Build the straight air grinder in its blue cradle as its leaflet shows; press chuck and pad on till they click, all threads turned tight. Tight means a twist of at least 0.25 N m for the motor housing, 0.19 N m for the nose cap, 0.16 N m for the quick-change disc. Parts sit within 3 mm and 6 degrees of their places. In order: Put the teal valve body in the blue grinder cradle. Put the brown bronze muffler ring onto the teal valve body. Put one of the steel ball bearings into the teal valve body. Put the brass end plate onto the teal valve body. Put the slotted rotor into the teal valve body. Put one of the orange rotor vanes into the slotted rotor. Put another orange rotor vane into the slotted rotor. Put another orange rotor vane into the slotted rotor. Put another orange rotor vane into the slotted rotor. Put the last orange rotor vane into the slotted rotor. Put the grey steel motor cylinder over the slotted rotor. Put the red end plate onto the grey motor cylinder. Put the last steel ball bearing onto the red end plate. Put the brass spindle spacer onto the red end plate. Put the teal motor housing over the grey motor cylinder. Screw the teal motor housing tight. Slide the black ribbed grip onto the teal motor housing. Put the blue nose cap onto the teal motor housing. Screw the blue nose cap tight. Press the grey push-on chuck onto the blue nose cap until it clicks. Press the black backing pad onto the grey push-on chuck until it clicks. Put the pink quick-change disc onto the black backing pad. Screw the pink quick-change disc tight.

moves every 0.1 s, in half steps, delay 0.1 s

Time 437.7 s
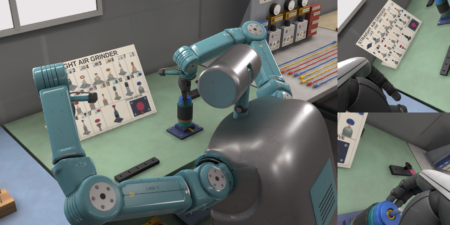C529 R513679608500600501520499598040t512520624i525574626m507575626e571624617 L433643486499600500519500402003t515466624i516440626m506456574e460641413

R499500498499516498500
R500500500499512498500
R502500499500512500500t510522495m499487496
R499500498500512500500i497488497
R499500498500510500500
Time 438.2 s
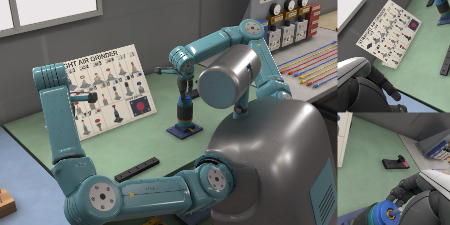C529 R513679607501600500531499595040t512520624i525574626m506575625e569623615 L433643486499600500519500402003t515466624i516440626m506456574e460641414

R499500498500510500500
R500500500499512498500t511523494
R500500500499512498500t511524494i497487497m500487496e491492492
R499500498500512500500
R499500498500512500500
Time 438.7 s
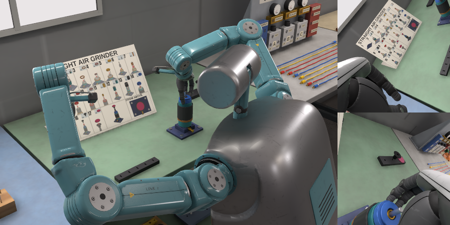C529 R513680608501600500538499592039t513520624i525574625m506575625e568622614 L433643486499600500519500402003t515466624i516440626m506456574e460641413

R500500500500498500500
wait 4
R500498500t508519496i497490498m500490497
Rt503506499i499497499m500497499
Rt500499500i500501500m500501500
Rt500499500i500501500m500501500
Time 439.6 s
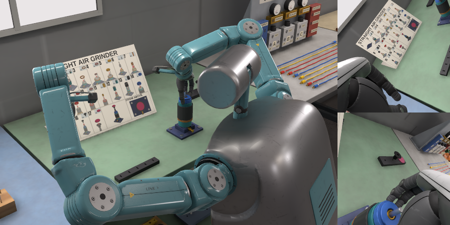C529 R513679608501600500537500593042t514519624i525575625m505576625e568622614 L433643486499600500519500402003t515466624i516440626m506456574e460641413

Rt500498500i500502500m500501500
Rt500498500i500502500m500502500
Rt501494500i500505500m500505500
R500496500t501495500i499505500
R500476500i499503500m501502500
R500452500500498500500
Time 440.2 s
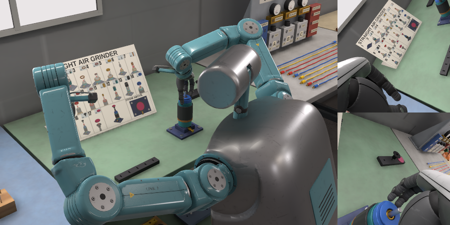C529 R513677608501600500537500593054t515513624i525581625m506581625e568621614 L433643486499600500519500402003t515466624i516440626m506456574e460641413

R502438499500490500500
R502434501500474500500
R509434510500444500500
R516436518500418500500e585508519
R521440523500404500500e602526526
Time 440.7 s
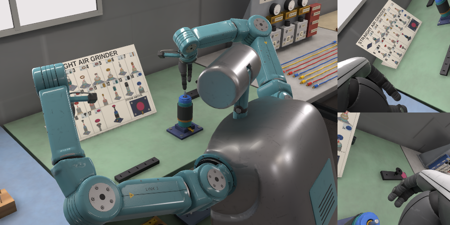C529 R515661609501600500501500600054t515512624i524581625m506581625e580620615 L433643486500600500519500402003t515466624i516440626m506456574e460641413

R524444524500398500500e595550533
R524448526500398500500e580574539
R527452529500398500500e568576532
R527456529500398500500e552566522
R527460528500398500500e540556515
